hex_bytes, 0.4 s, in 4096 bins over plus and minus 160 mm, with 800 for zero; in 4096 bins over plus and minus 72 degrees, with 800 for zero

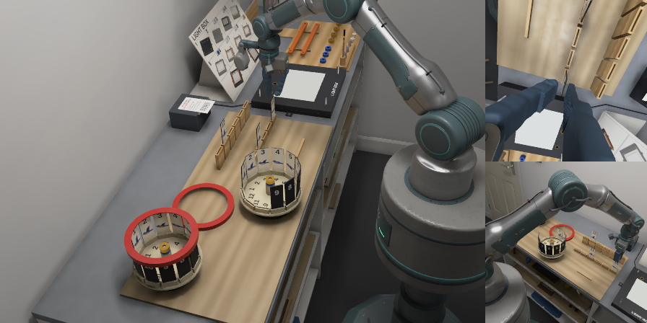R 24 1030 1546, 0 100 0, -94 0 33, 16. Base. Camera 1175, -5 65 76, 100 7 0

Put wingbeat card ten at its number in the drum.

7FC7E29F480180E7F2D27800800800
